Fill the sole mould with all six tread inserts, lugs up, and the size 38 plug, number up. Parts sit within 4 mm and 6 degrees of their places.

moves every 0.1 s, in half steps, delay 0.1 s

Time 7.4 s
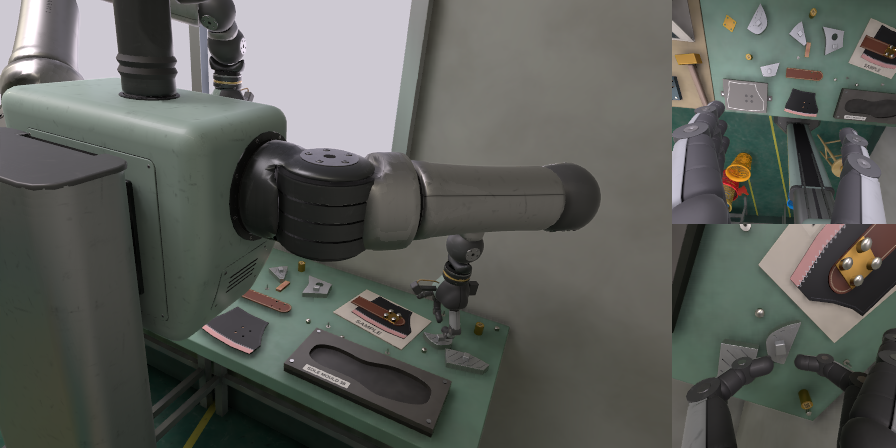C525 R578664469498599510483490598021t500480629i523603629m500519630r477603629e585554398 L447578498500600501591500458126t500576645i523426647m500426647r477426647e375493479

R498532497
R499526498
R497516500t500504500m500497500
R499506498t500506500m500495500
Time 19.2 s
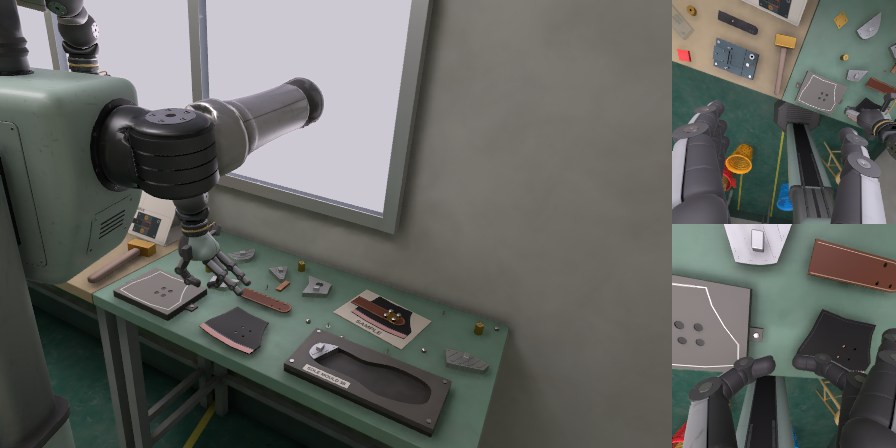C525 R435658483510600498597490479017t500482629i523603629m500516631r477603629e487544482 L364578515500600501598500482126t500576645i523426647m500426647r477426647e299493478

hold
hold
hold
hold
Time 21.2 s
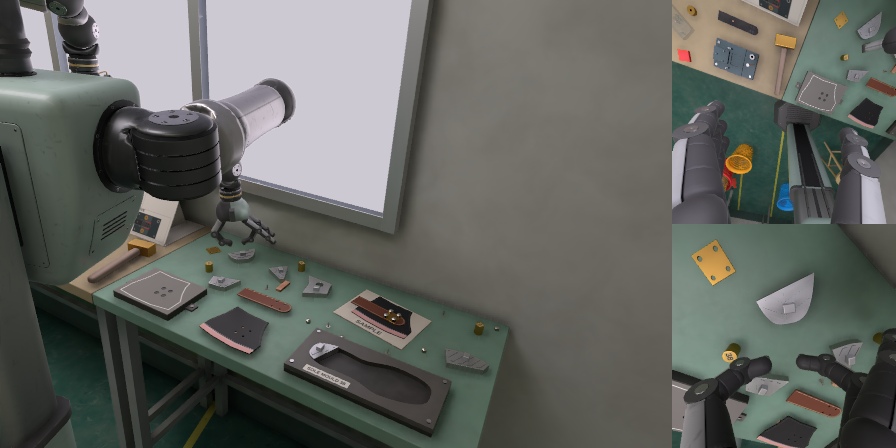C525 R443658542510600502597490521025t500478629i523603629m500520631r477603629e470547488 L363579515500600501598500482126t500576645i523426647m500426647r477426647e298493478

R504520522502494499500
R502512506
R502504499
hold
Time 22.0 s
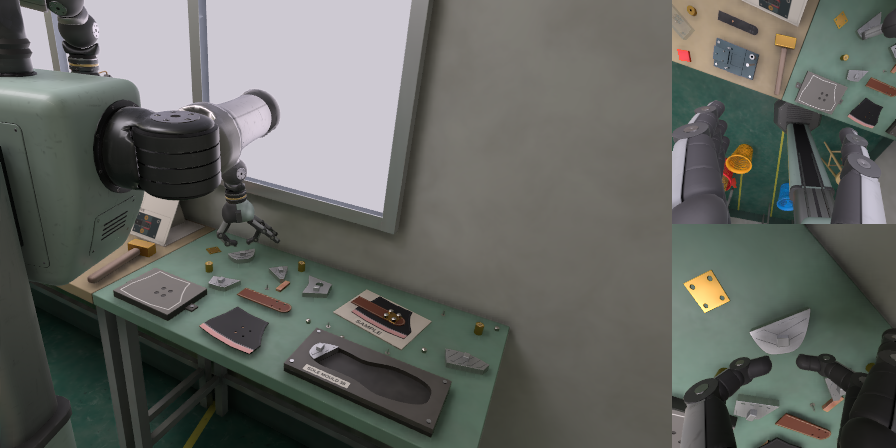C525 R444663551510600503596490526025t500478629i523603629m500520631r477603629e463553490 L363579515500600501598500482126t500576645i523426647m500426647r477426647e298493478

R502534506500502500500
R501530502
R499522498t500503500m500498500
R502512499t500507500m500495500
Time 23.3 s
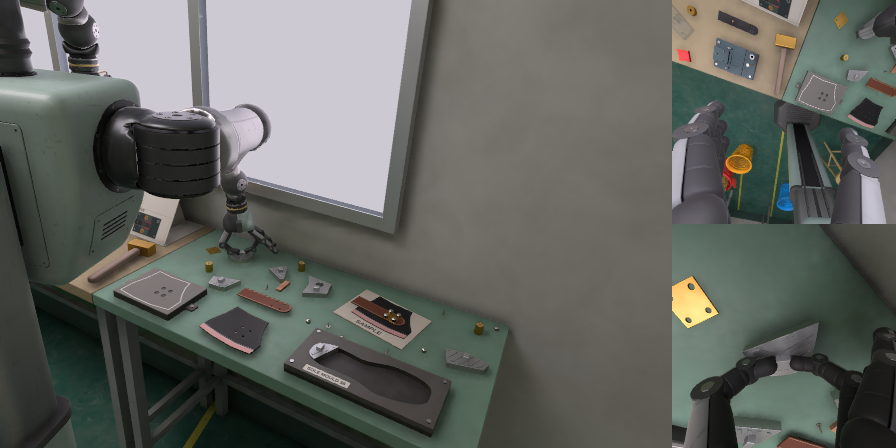C525 R444672552509600502596490525012t500484628i523596634m500513629r477596634e459561490 L363579515500600501598500482126t500576645i523426647m500426647r477426647e298493478

Ri500493505m500476484r500493505
R502490496i500494504r500494504
R502480496
R503462498t500516490i500496502r500496502
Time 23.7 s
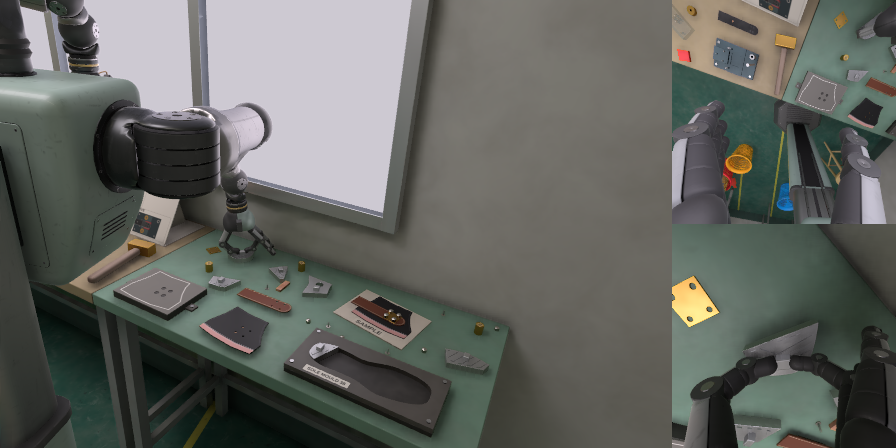C525 R444670552509600502596490525011t500484628i523589640m500513630r477589640e459560490 L363579515500600501598500482126t500576645i523426647m500426647r477426647e298493478

R507448492502504499500
R522442473500514500500i500496502r500496502
R540448454500524500500i500495502r500495502
R553468441500530500500
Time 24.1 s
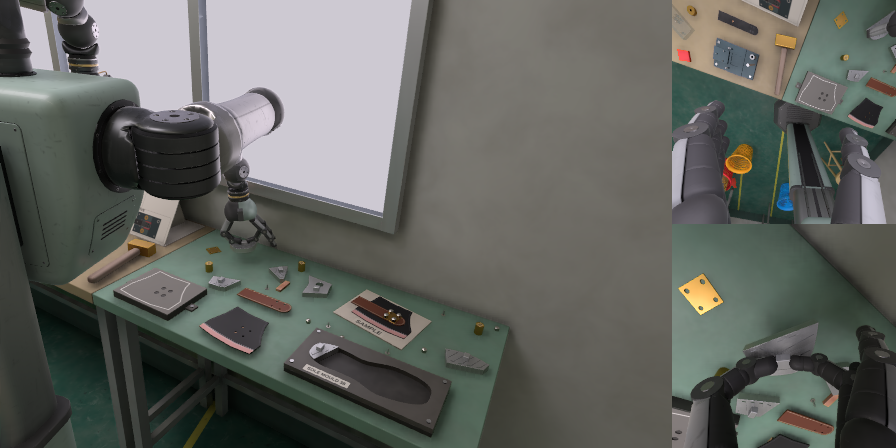C525 R447660549510599502598490518011t500484629i523585642m500513630r477585642e466552489 L363579515500600501598500482126t500576645i523426647m500426647r477426647e298493478

R558488434498534501500i500495502r500495502
R558498434498536501500
R560498433500538500500
R557500433500536500500
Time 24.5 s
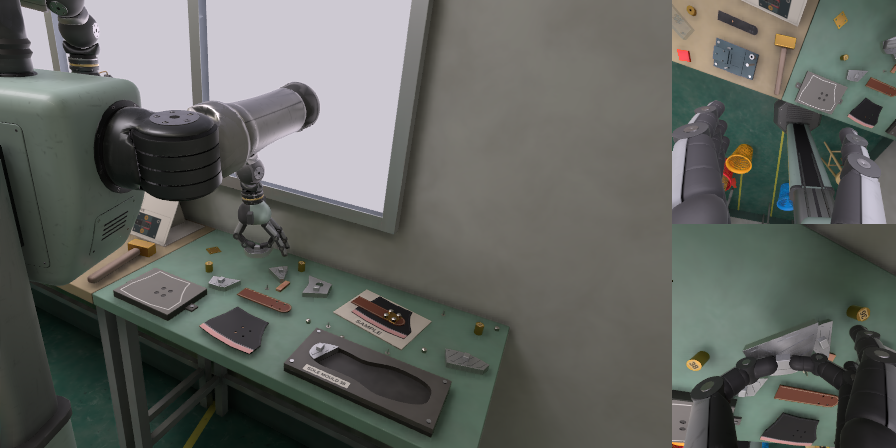C525 R459657535510600500599490492011t500484629i523579644m500513630r477579644e484546484 L363579515500600501598500482126t500576645i523426647m500426647r477426647e298493478

R555498434500534500500
R556498436500534500500
R560498433498536501500
R558498432498536501500
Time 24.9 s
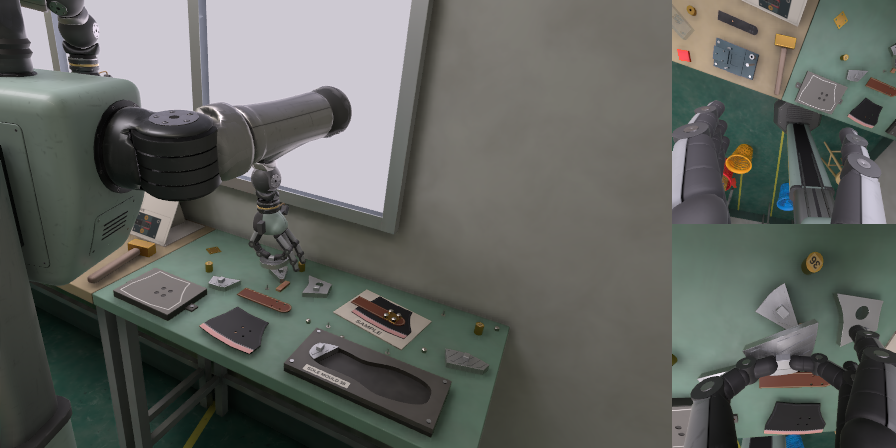C525 R472657521509600498593491466011t500484629i523579644m500513630r477579644e500546475 L363579515500600501598500482126t500576645i523426647m500426647r477426647e298493478

R555498434500536500500
R555498434499536498500
R558498434499536498500
R556498436500534500500
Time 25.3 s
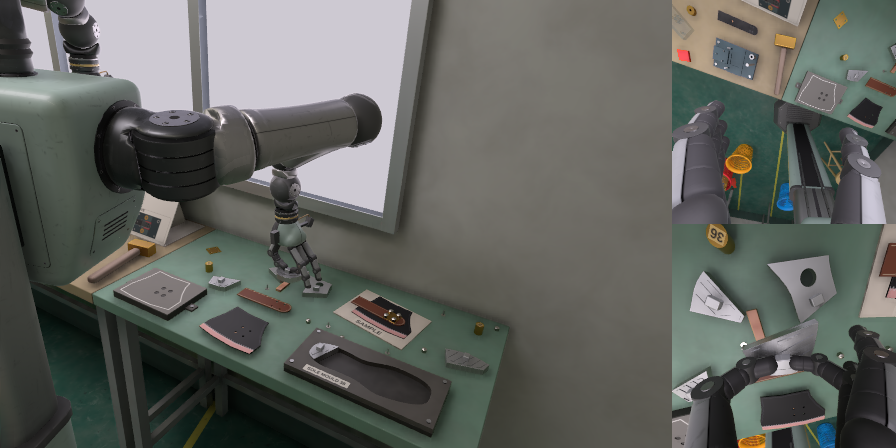C525 R485657507508600495581490442011t500484629i523579644m500513630r477579644e514546463 L364578515500600501598500482126t500576645i523426647m500426647r477426647e298493478

R557498433498534501500
R557498433498536501500
R556498436499536498500e538500438
R556498436499536498500e534498436
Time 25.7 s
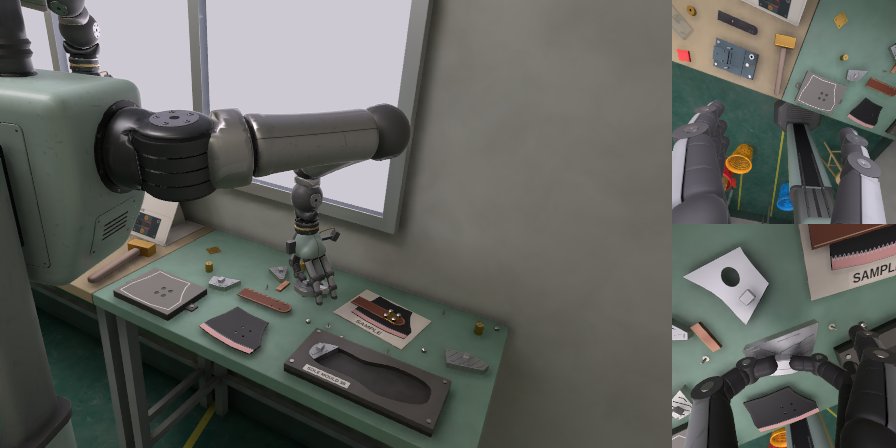C525 R497658493505600493562491422011t500484629i523579644m500513630r477579644e526548448 L364578515500600501598500482126t500576645i523426647m500426647r477426647e298493478

R557498433500536500500
R557498433500534500500
R555498434499534498500
R555498434499536498500
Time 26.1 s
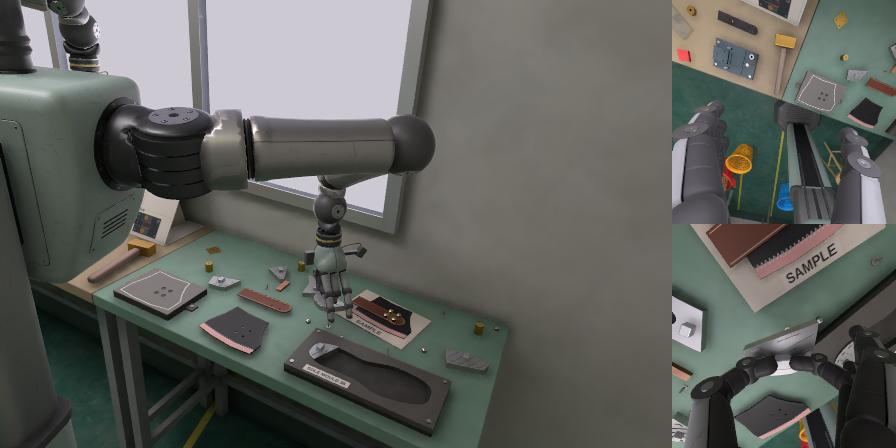C525 R512658477503600491536490407011t500484629i523579644m500513630r477579644e535549426 L364578515500600501598500482126t500576645i523426647m500426647r477426647e298493478

R555498434500536500500e518520415
R555496434500536500500
R555496434499536498500
R555496434499536498500
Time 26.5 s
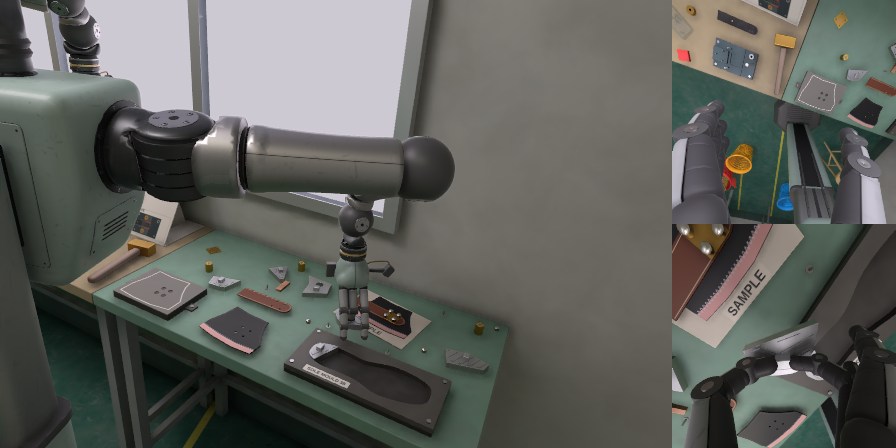C525 R523658464501600490512490401011t500484629i523579644m500513630r477579644e538552411 L364578515500600501598500482126t500576645i523426647m500426647r477426647e298493478

R555498434500534500500
R554498435502534499500
R554498435500534497500
R555498434499536498500
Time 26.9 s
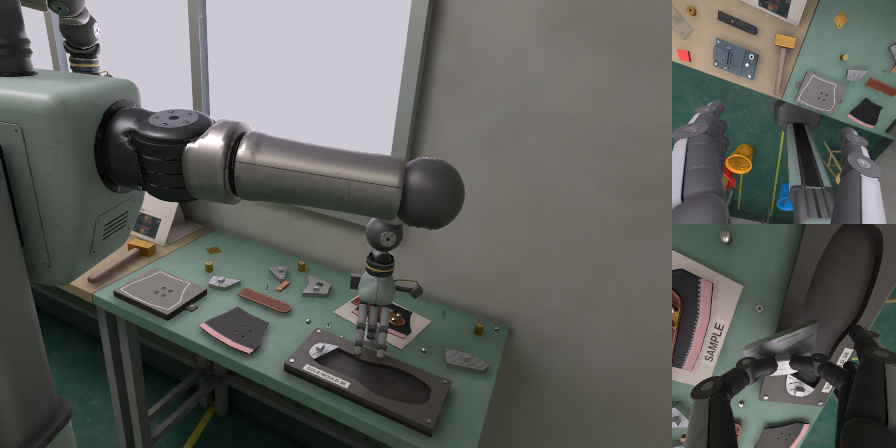C525 R535658450498600491485491402011t500484629i523579644m500513630r477579644e537555393 L364578515500600501598500482126t500576645i523426647m500426647r477426647e298493478

R555496434500536500500
R555498434500536500500e489496450
R555498434499534498500e489490460
R550498438499532498500e490490465
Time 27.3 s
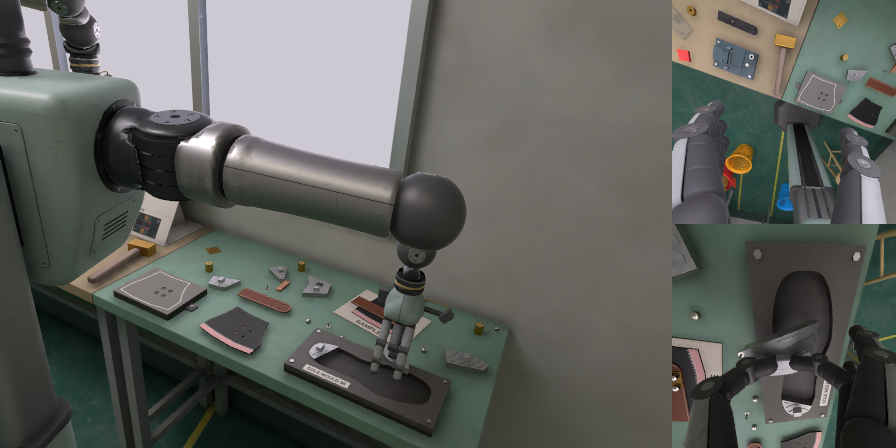C525 R548658436495600491459490409011t500484629i523579644m500513630r477579644e535556380 L364578515500600501598500482126t500576645i523426647m500426647r477426647e298493478

R544500446500530500500e493492475
R532504460499522498500t500516489i500499501m500477485r500499501e496494488
R522504476500514497500
R509504485
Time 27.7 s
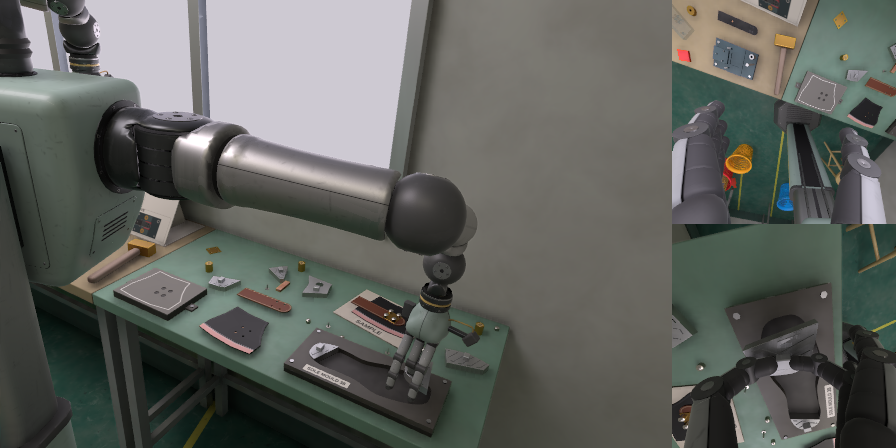C525 R557659426494600492442490419011t500484629i523579645m500513630r477579645e533554374 L364578515500600501598500482126t500576645i523426647m500426647r477426647e298493478

hold
R497496500500500500500
R497496500
R497498500500504500500
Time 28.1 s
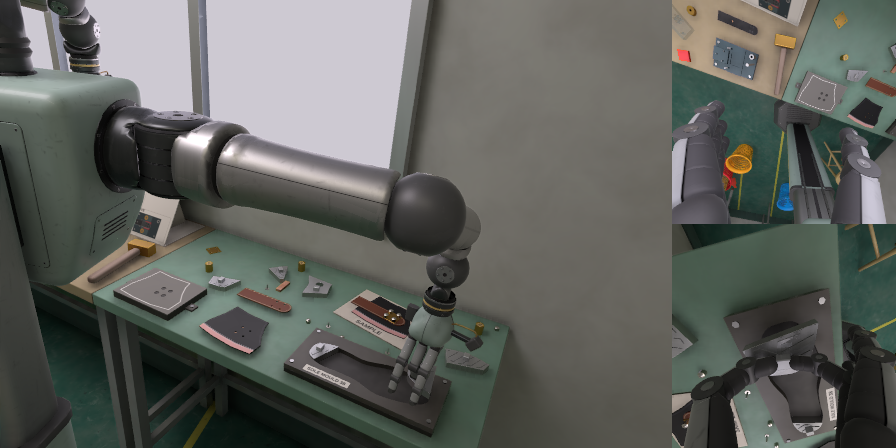C525 R558660425494600492441490420011t500484629i523578645m500513630r477578645e533554373 L364578515500600501598500482126t500576645i523426647m500426647r477426647e298493478

R499498498500522500500
R499496498500544500500
R499496498502568499500
R499498498502586499500e496508488
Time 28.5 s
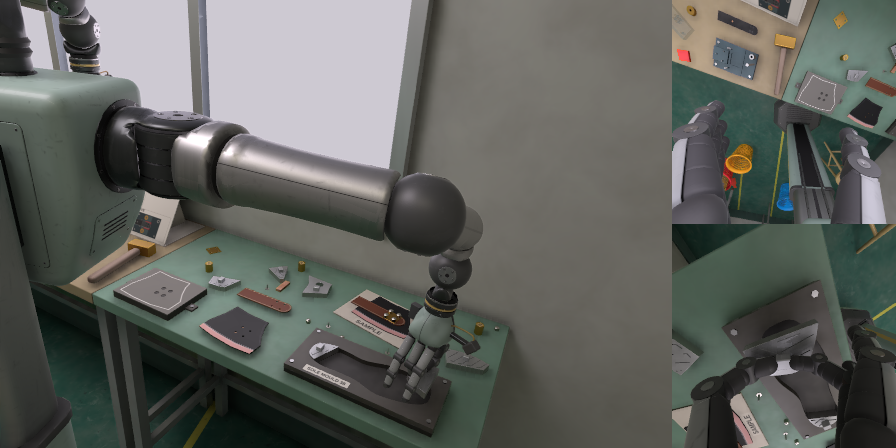C525 R558660425492599494423490436011t500484629i523578645m500513630r477578645e533554373 L364578515500600501598500482126t500576645i523426647m500426647r477426647e298493478

R498498497500594500500
R498496497500596500500
R498496497499596498500
R498496497502594499500
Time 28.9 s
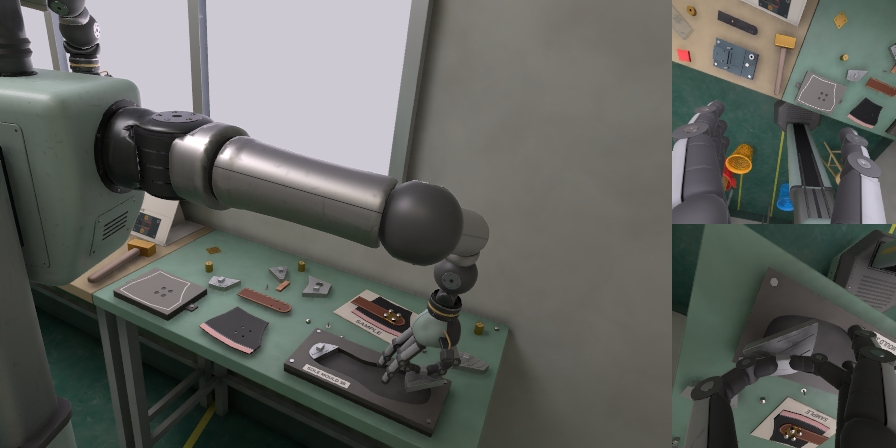C525 R558660425490599500401490502011t500484629i523578645m500513630r477578645e531555370 L364578515500600501598500482126t500576645i523426647m500426647r477426647e298493478

R498498497502596499500
R498498497500596500500
R499496498500596500500e488516479
R498496497500596500500
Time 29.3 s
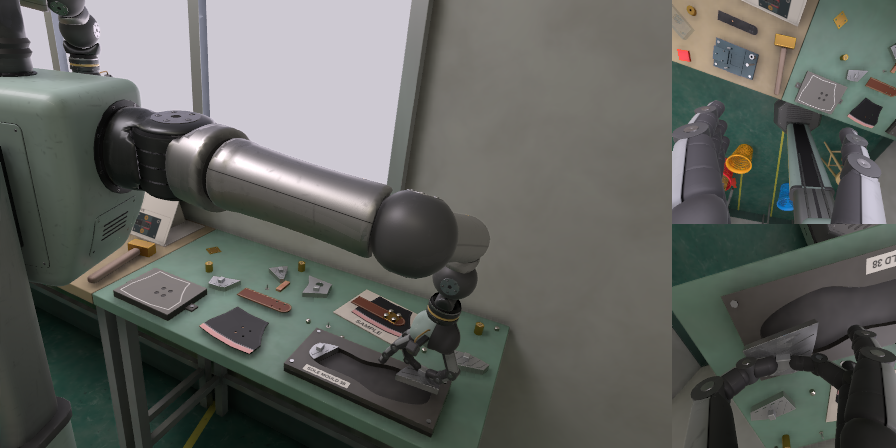C525 R558660425493599508433489574011t500484629i523578645m500513630r477578645e528557363 L364578515500600501598500482126t500576645i523426647m500426647r477426647e298493478

R496496498502596499500e484522477
R496496498500594497500
R496498498500594500500
R496498498500592500500e491520489
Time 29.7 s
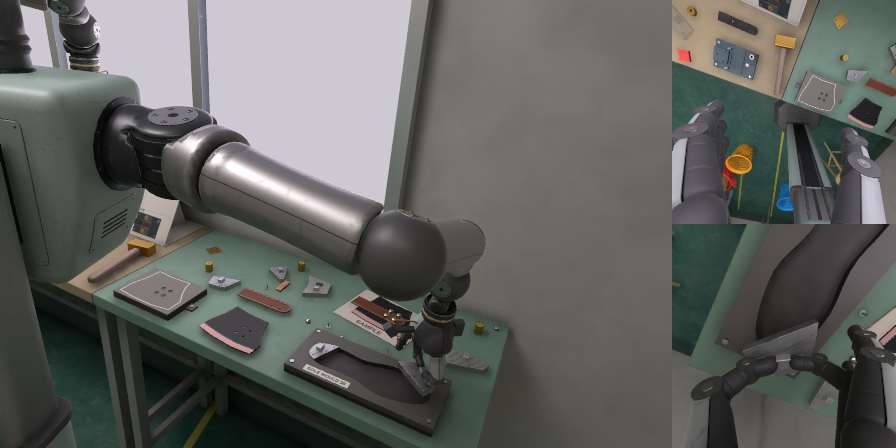C525 R558660425499599510490490599011t500484629i523578645m500513630r477578645e525560359 L364578515500600501598500482126t500576645i523426647m500426647r477426647e298493478

R497496500500576500500
R497496500502558499500
R499496498502532499500
R498498497500510500500
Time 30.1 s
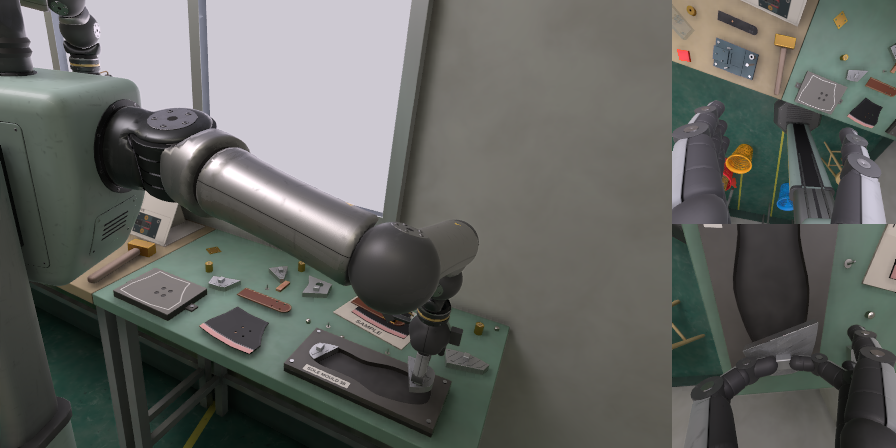C525 R558660425504599510540489591011t500484629i523578645m500513630r477578645e524563357 L364578515500600501598500482126t500576645i523426647m500426647r477426647e298493478

hold
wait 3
R497496500
R496496501
hold
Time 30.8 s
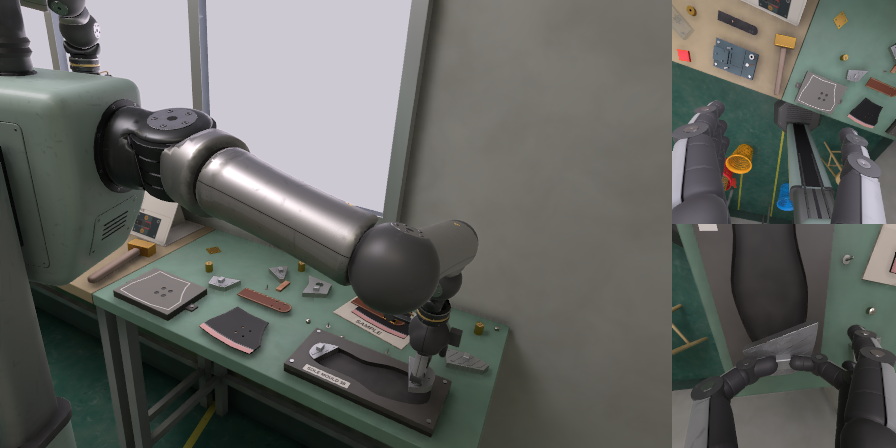C525 R558660425504599510542490590011t500484629i523578645m500513630r477578645e524563357 L364578515500600501598500482126t500576645i523426647m500426647r477426647e298493478

hold
hold
R493512498
R489524499e501510504
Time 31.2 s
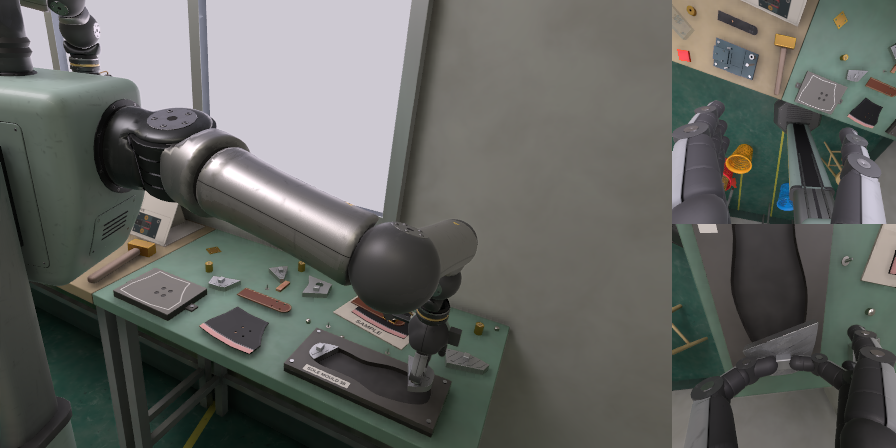C525 R557660425504599510542490590011t500484629i523578645m500513630r477578645e524563357 L364578515500600501598500482126t500576645i523426647m500426647r477426647e298493478

R492522499
R496516498
R499510498
R497506500
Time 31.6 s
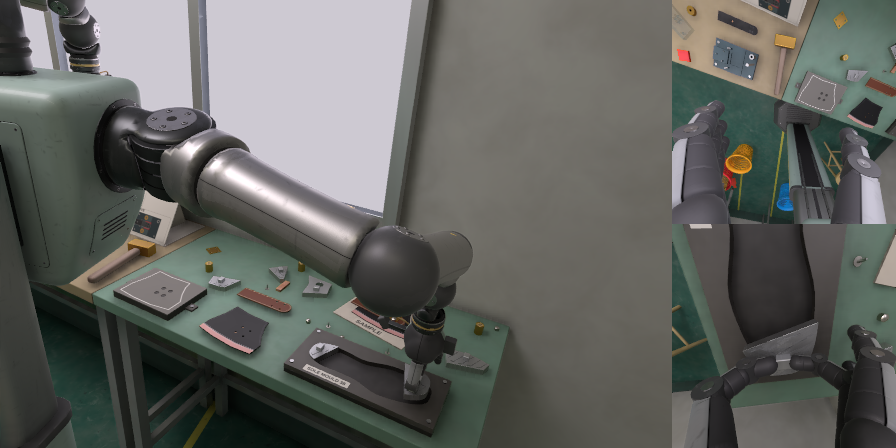C525 R556665425504599509542490590011t500484629i523578645m500513630r477578645e524565357 L364578515500600501598500482126t500576645i523426647m500426647r477426647e298493478

R496508498
R499508498
R503508498500502500500
R503508495500504500500
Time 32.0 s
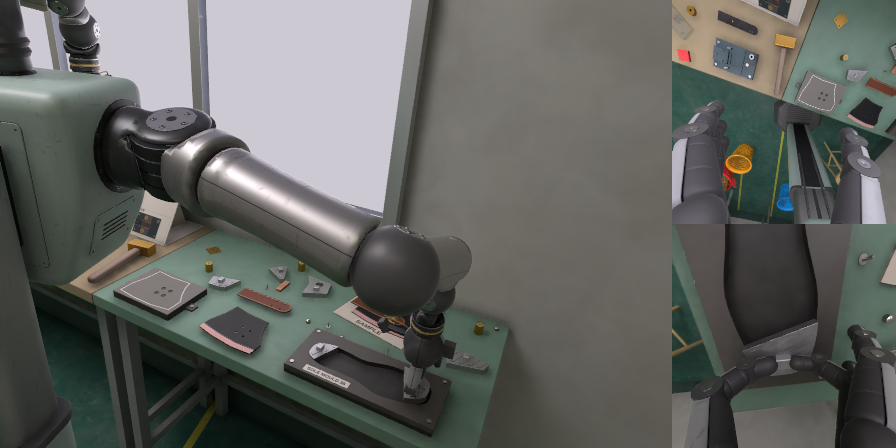C525 R556667425504599510542490590011t500484629i523578645m500513630r477578645e524565358 L364578515500600501598500482126t500576645i523426647m500426647r477426647e298493478

R503508495500504500500
R502506496500504500500
R500502497
hold
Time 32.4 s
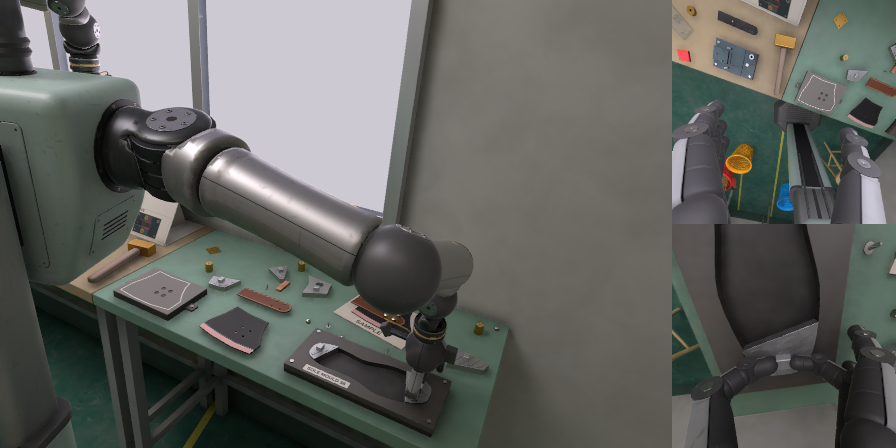C525 R557669424504600509545490589011t500484628i523578645m500513630r477578645e525565359 L364578515500600501598500482126t500576645i523426647m500426647r477426647e298493478

hold
Rt500509495m500487494
Rt500500499m500499500
Rt500499500m500500501
Rt500499500m500500499
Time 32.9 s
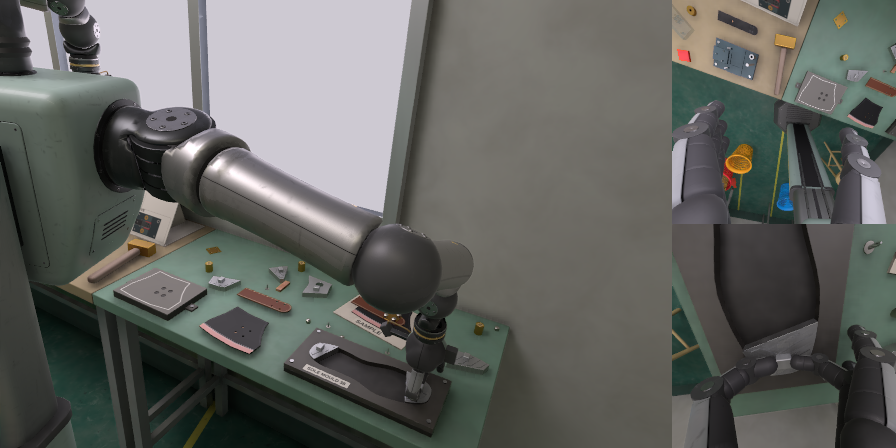C525 R557669424504600509545490589014t500483629i523578645m500515631r477578645e525565359 L364578515500600501598500482126t500576645i523426647m500426647r477426647e298493478

Rt500499500m500500499
Rt500499500m500501499
Rt500496500m500502500
Rm500502500
Rt500498500
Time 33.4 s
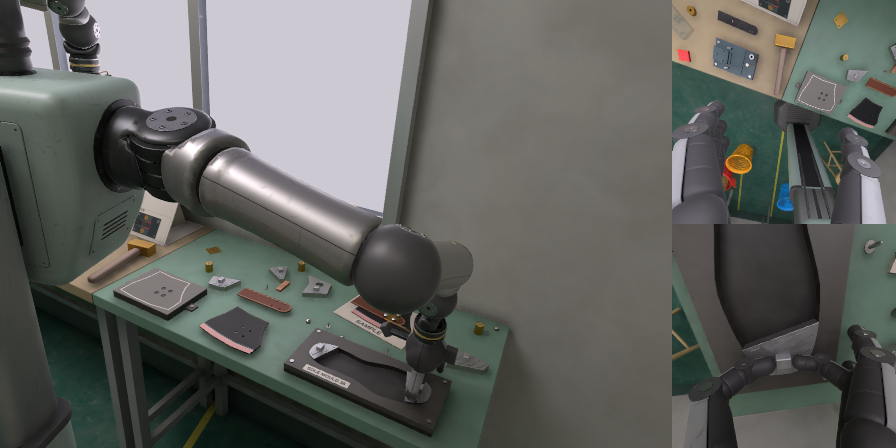C525 R557670424504600509545490589017t500482629i523578645m500516631r477578645e525565359 L364578515500600501598500482126t500576645i523426647m500426647r477426647e298493478

Ri500509495r500509495
R497494500i500514492r500514492
R497488500i500514492r500514492
R501478502i500513491r500513491
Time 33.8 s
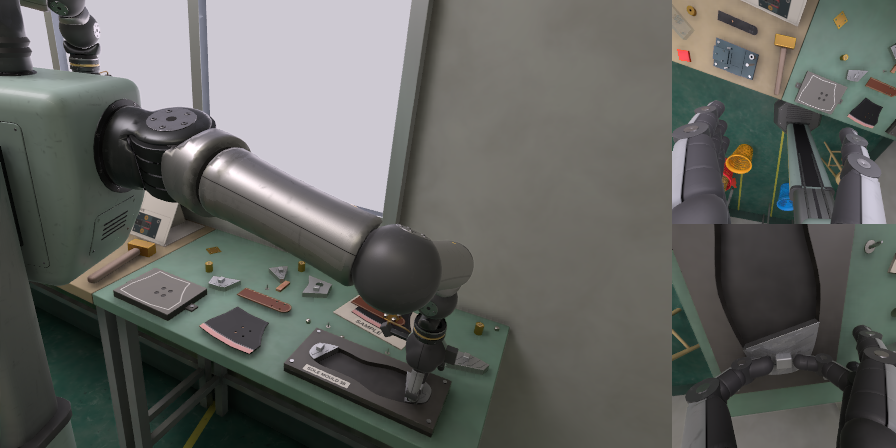C525 R557669424504600509545490589020t500480628i523585642m500518631r477585642e525565359 L364578515500600501598500482126t500576645i523426647m500426647r477426647e298493478

R505466506i500511491r500511491
R519464518t500498501i500509493m500503500r500509493
R544470540e525492542
R563482555499500498500e538492572
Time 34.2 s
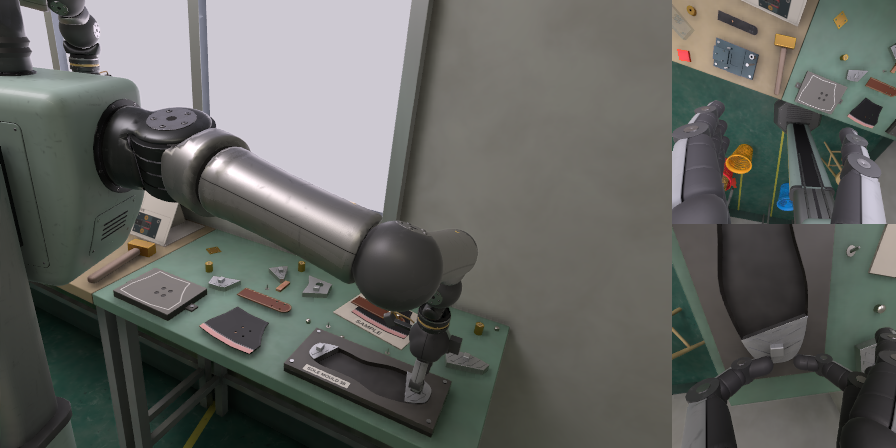C525 R560663426504599509545490589021t500479629i523600631m500518631r477600631e525563360 L364578515500600501598500482126t500576645i523426647m500426647r477426647e298493478

R570492560
R571494561
R571496561502498499500
R567496557
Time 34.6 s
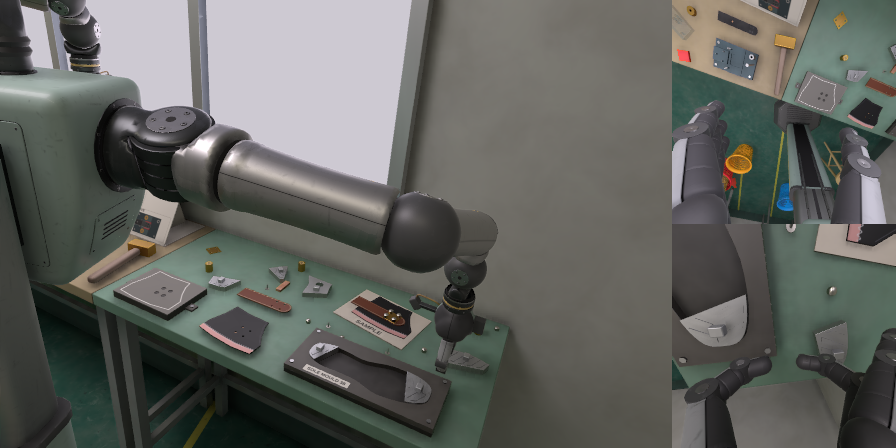C525 R575661439504600508545491589025t500478629i523602629m500520631r477602629e534560378 L364579515500600501598500482126t500576645i523426647m500426647r477426647e298493478

R561498552
R545502541e510488584
R529506528e504502560
R515506513e500506536
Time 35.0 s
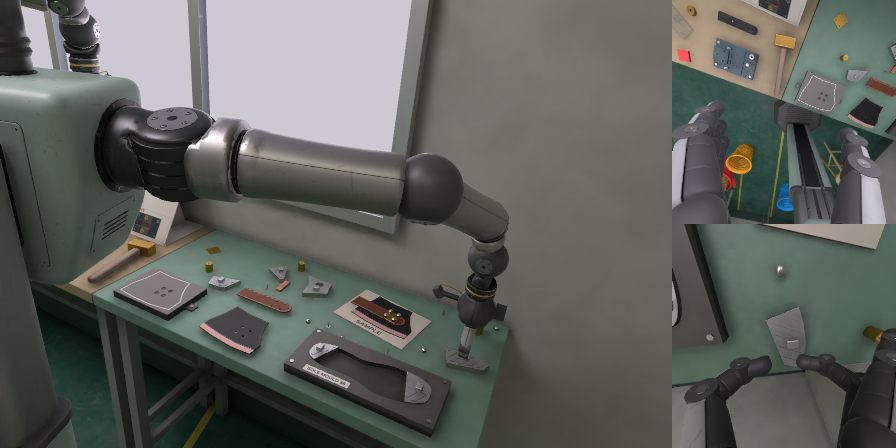C525 R589662452504600509544490589025t500478629i523602629m500520631r477602629e538555401 L364579515500600501598500482126t500576645i523426647m500426647r477426647e298494478

Re499504516
hold
hold
hold
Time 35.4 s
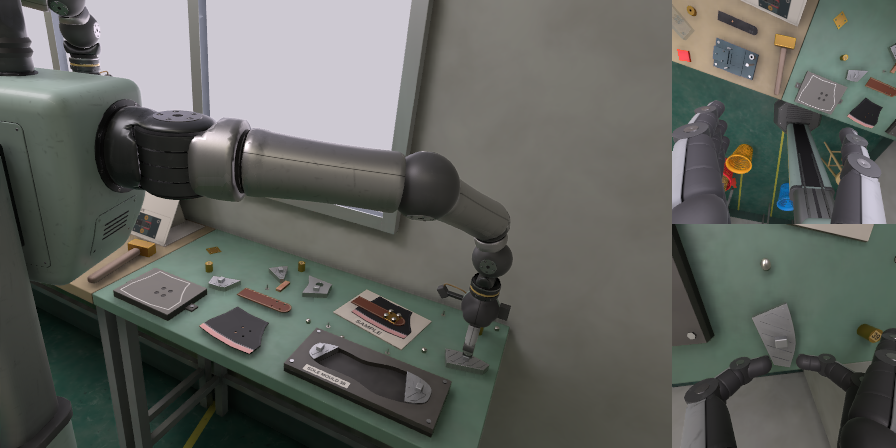C525 R590663452504600509544490589025t500478629i523602629m500520631r477602629e538555402 L364578515500600501598500482126t500576645i523426647m500426647r477426647e298493478

hold
R496506501
R493516501
R493526501
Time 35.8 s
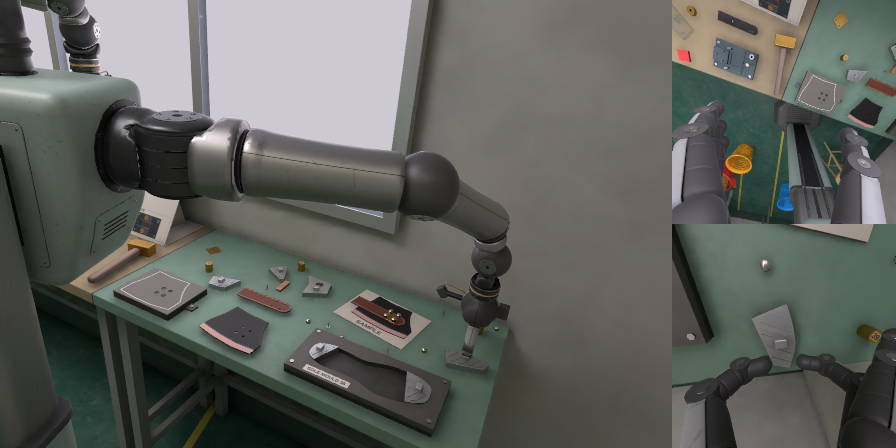C525 R590664453504599509544490589025t500478629i523602629m500520631r477602629e538556403 L364578515500600501598500482126t500576645i523426647m500426647r477426647e298493478

R494532499
R496528498
R497520500t500503500m500498500
R499510498t500506500m500495500
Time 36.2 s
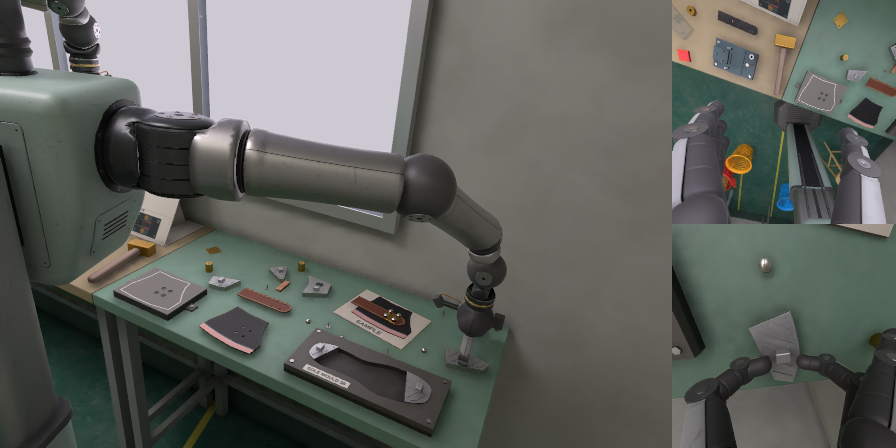C525 R589670453504600509544490589025t500478629i523602629m500520631r477602629e538557406 L364578515500600501598500482126t500576645i523426647m500426647r477426647e298493478

R498504497m500495500
Rm500495500
Rt500503500m500495500
Rt500500499m500500499
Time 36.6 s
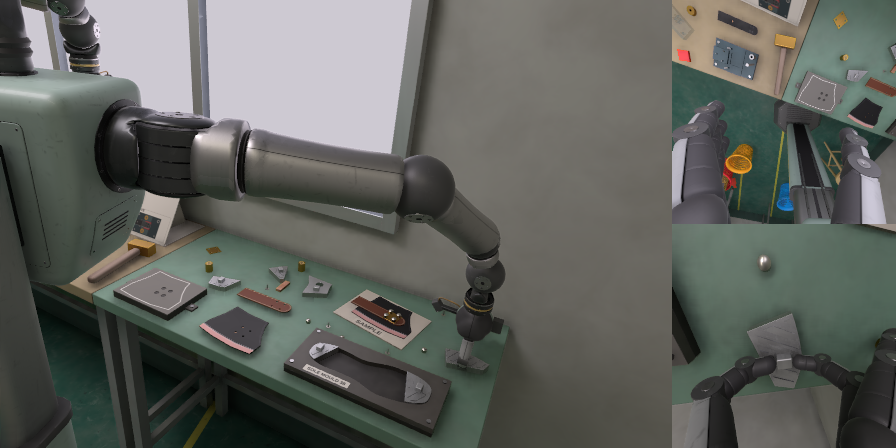C525 R589672453504599509544490589015t500483629i523602629m500516631r477602629e538558407 L364578515500600501598500482126t500576645i523426647m500426647r477426647e298493478

Rt500504496i500499501m500490494r500499501
Rt500510493i500496503m500481488r500496503
Rt500514490i500493506m500475483r500493506
Rt500514491i500494505m500477485r500494505
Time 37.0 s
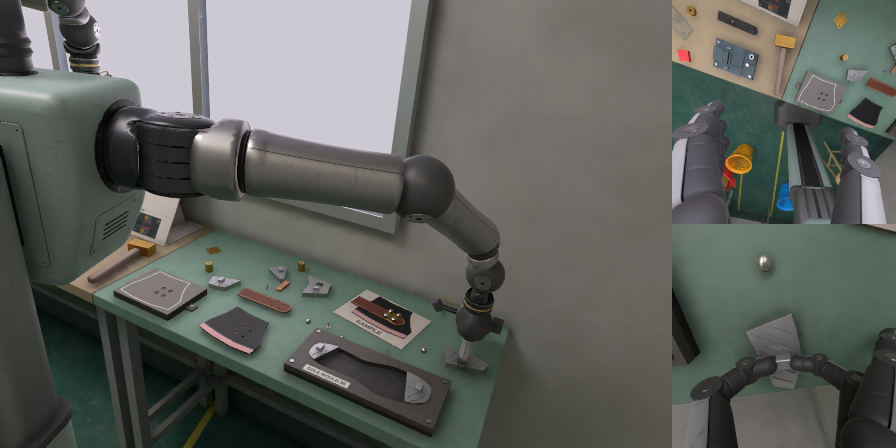C525 R590672453504600509544490589012t500484628i523600632m500513629r477600632e538558407 L364578515500600501598500482126t500576645i523426647m500426647r477426647e298493478

Rt500515491i500494505m500476485r500494505
R499496498i500494505r500494505
R499490498i500494504m500476484r500494504
R497480500
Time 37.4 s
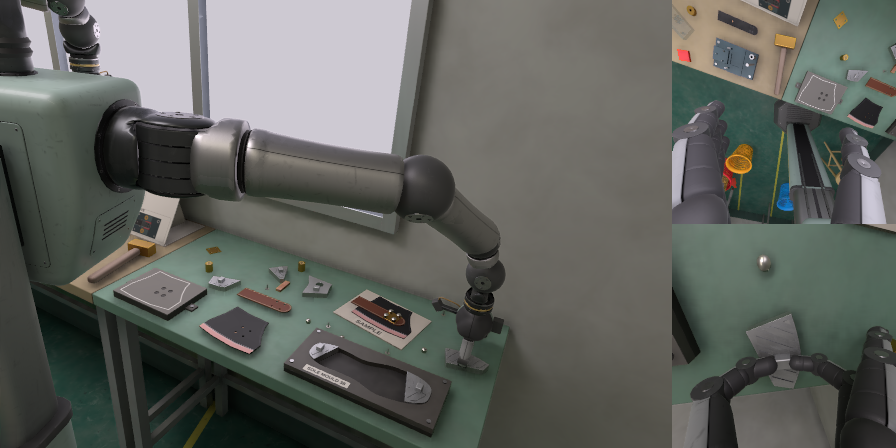C525 R590672453504600509544490589011t500484629i523592638m500513630r477592638e538558407 L364578515500600501598500482126t500576645i523426647m500426647r477426647e298493478

R496462498t500516490i500496502r500496502
R494448495500496500500i500495503r500495503
R475440487500486500500i500495503r500495503
R453444473500478500500i500495503r500495503
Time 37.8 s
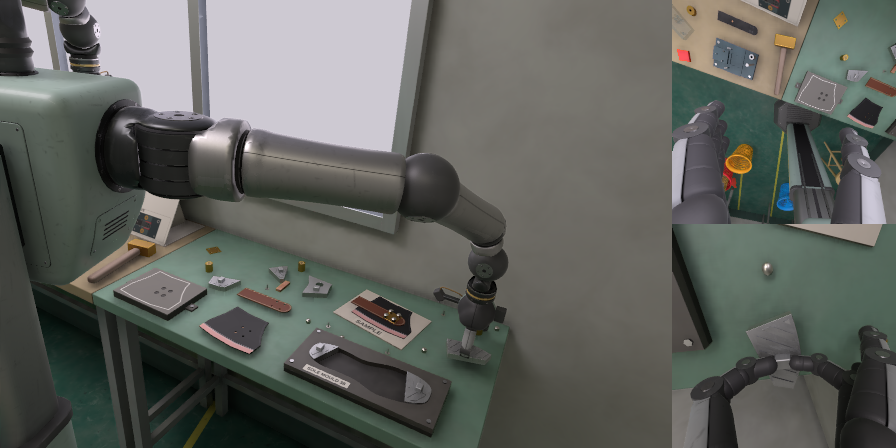C525 R589664453504599509542490590011t500484629i523586641m500513630r477586641e538556402 L364578515500600501598500482126t500576645i523426647m500426647r477426647e298493478

R440464466500470500500
R435486462498466501500
R432496462498466501500
R433498463500466500500
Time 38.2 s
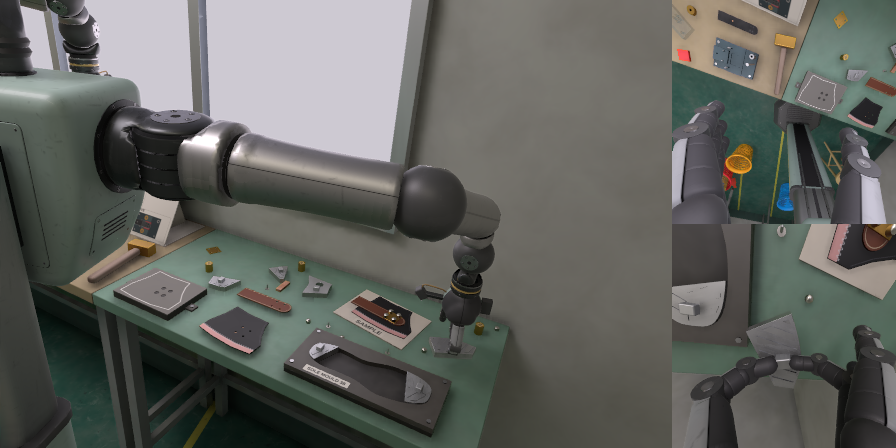C525 R576657445502599510520490598011t500484629i523583643m500513630r477583643e536555385 L364578515500600501598500482126t500576645i523426647m500426647r477426647e298493478

R432500462501464502500
R429498461500464503500
R432496462498466501500
R432498462500466500500
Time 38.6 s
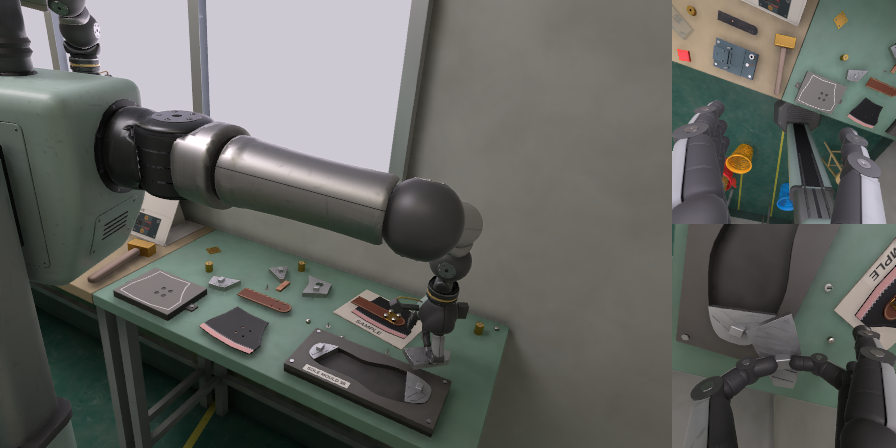C525 R561658437500599510493490599011t500484629i523583644m500513630r477582644e532555372 L364578515500600501598500482126t500576645i523426647m500426647r477426647e298493478

R432498462501466502500
R432498462500466503500e479502460
R437498465498468501500
R444500470500472500500
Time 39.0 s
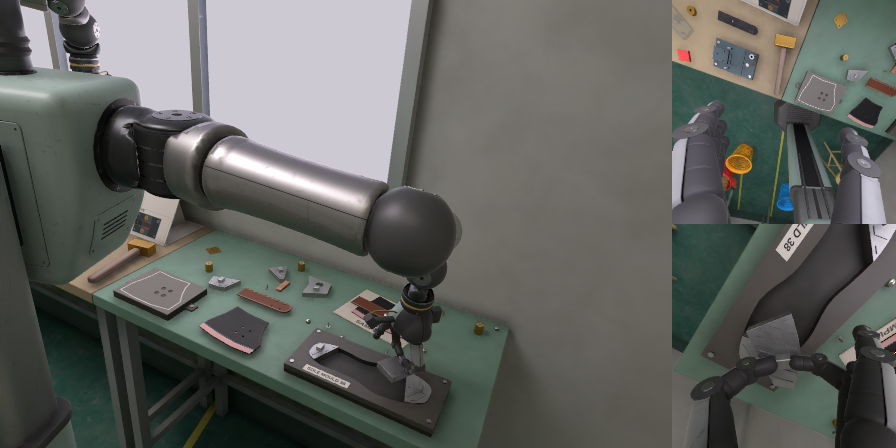C525 R545658428497600509464490593011t500484629i523582644m500513630r477582644e526554359 L364578515500600501598500482126t500576645i523426647m500426647r477426647e298493478

R459504476500478500500
R473506485501484502500
R487504493500472503500
R495500497498454501500
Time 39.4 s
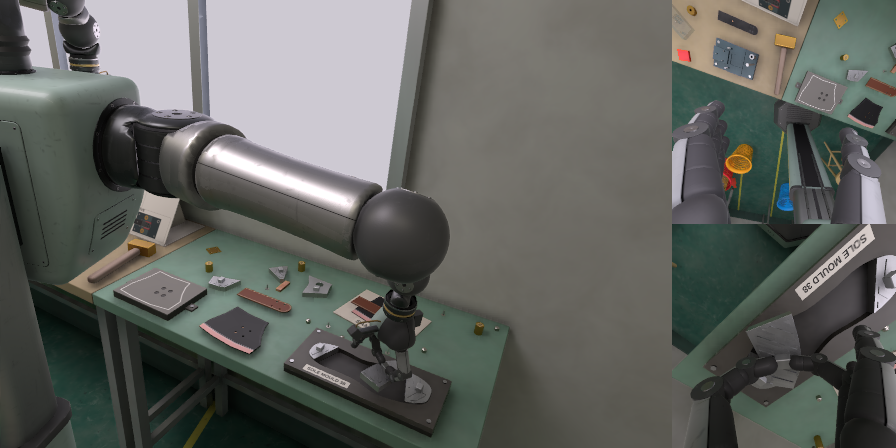C525 R539659425495599509451490587011t500484629i523582644m500513630r477582644e524553356 L364578515500600501598500482126t500576645i523426647m500426647r477426647e298493478

R499498498500432500500e509496515
R500498500500416500500
R498496501500408500500
R497498500500406500500e517492525
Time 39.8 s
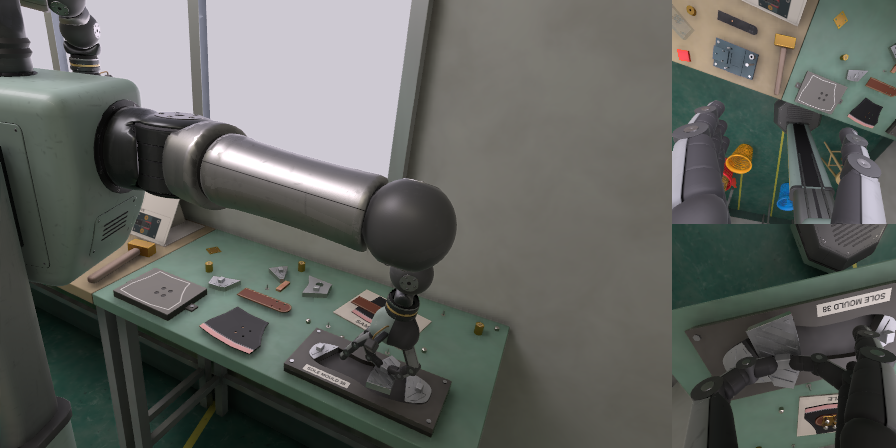C525 R539659425491599505413490548011t500484629i523582644m500513630r477582644e526551359 L364578515500600501598500482126t500576645i523426647m500426647r477426647e298493478

R497498500498406501500
R497498500498406501500
R498498501500406500500e513500523
R499498498500406500500
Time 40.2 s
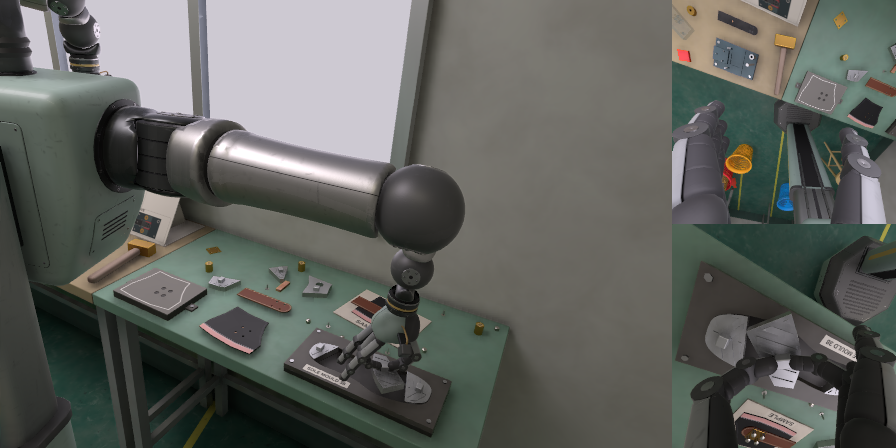C525 R539659425490599497405490471011t500484629i523582644m500513630r477582644e530550366 L364579515500600501598500482126t500576645i523426647m500426647r477426647e298493478

R497496500500406500500
R497496500500410500500
R497498500500424500500
R497498500500444500500
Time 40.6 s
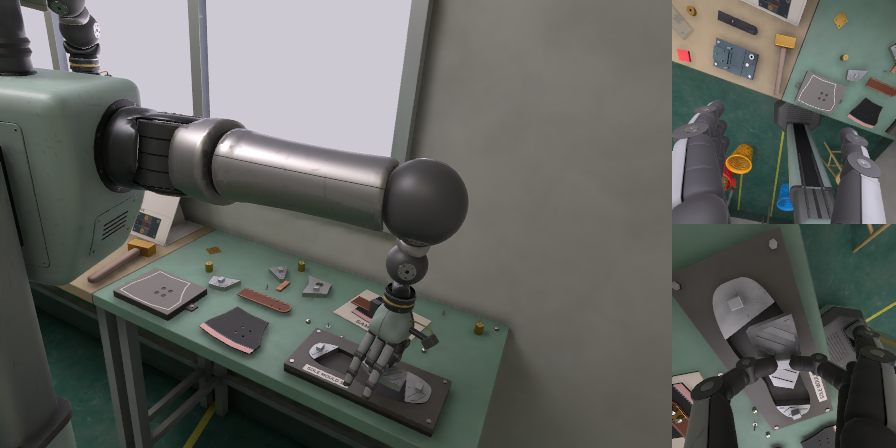C525 R539659425495600492442490419011t500484629i523582644m500513630r477582644e532548370 L364578515500600501598500482126t500576645i523426647m500426647r477426647e298493478

R496498498500468500500
hold
hold
hold
